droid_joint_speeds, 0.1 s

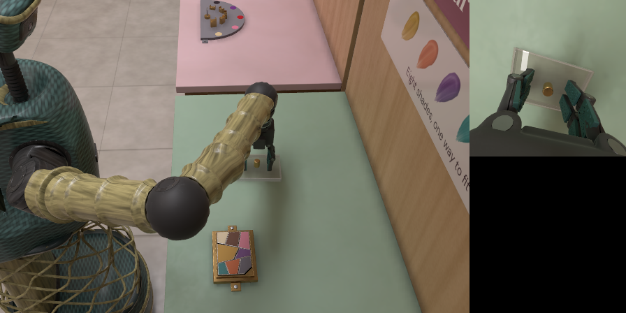R joints 131 45 57 114 -65 -78 -17, 658 -184 34, 0 -1 -100, 97 -26 0, 60. Torso joints 449. Base. Camera 332 -1133 1052, 19 68 -71, 97 -25 1

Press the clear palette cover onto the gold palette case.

[-0.06, 0.02, 0.08, -0.02, -0.01, -0.06, 0.01, 0.83, -0.006, 0.000, 0.000, 0.00]
